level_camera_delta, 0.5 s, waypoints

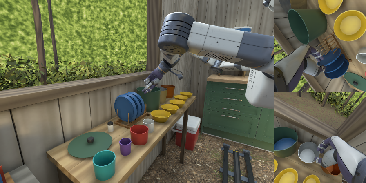R 263 77 1111, -14 97 -21, -83 0 56, 20, tips 15 29 125, 24 65 126, 6 64 125, -10 40 67, -21 39 60. L 48 171 747, -75 55 -38, 4 -53 -85, 20, tips 15 -29 124, 23 -65 126, 7 -64 125, -10 -40 66, -22 -39 59. Base. Camera 362, 0 24 97, 100 0 0

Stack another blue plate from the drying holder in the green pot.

R500500500500500500499t500500500i500500500m500500500r500501500l500500500 L475527484497504502499t500500500i500500500m500500500r500500500l501500499 B500500500
